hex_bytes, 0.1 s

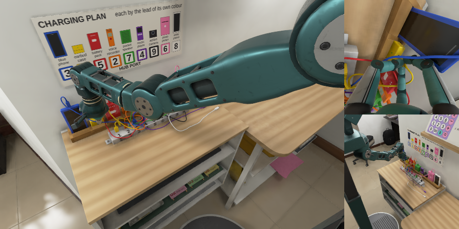R -315 510 566, -35 78 51, -42 -62 66, 3, tips 0 -4 147, 11 6 152, -11 7 151. Base. Camera 592, 1 67 74, 100 -1 0

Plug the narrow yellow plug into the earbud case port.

8017F580E800800800ECD800800800800800800800800800800800800
